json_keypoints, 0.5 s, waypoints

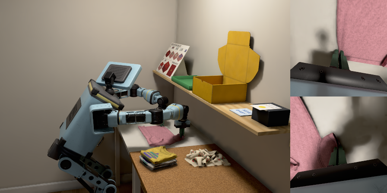R 669 -144 814, 0 -1 -100, 100 0 0, 3. L 593 105 814, -1 0 -100, -100 1 1, 5. Base. Camera -101 -1978 1636, 24 94 -25, 97 -25 1
{"right": {"points": [669.3, -143.6, 934.3, 657.9, -144.5, 814.3, 681.0, -144.4, 814.3]}, "left": {"points": [593.9, 105.3, 934.2, 580.7, 105.3, 814.3, 605.4, 105.0, 814.1]}, "base": [0.0, 0.0, 0.000]}

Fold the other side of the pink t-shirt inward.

{"right": {"points": [660.1, -144.2, 947.7, 650.4, -144.9, 827.5, 675.7, -144.8, 828.1]}, "left": {"points": [587.2, 105.0, 939.5, 576.6, 105.6, 819.3, 602.7, 105.3, 819.8]}, "base": [-0.1, 0.0, 0.000]}
